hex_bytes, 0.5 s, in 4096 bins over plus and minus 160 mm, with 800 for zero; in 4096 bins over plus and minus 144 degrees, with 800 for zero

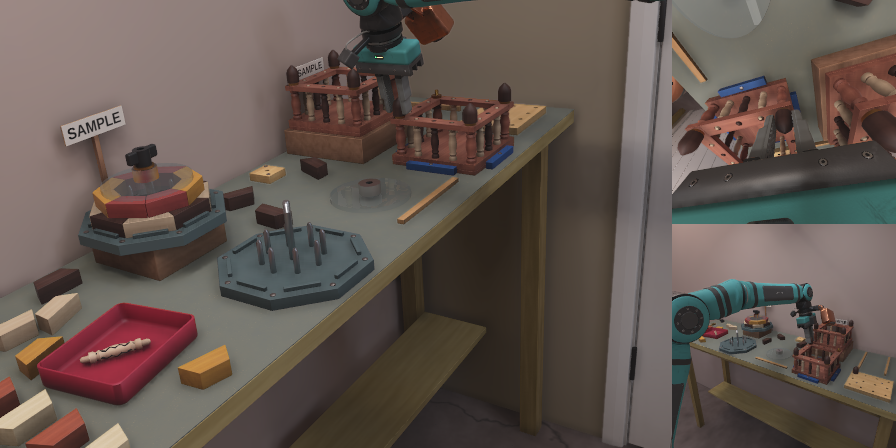R 78 354 1291, 15 97 20, -80 0 60, 23. Camera 1324, -4 41 91, 100 9 0

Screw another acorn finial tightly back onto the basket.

8037FB80882F8028AFFFC
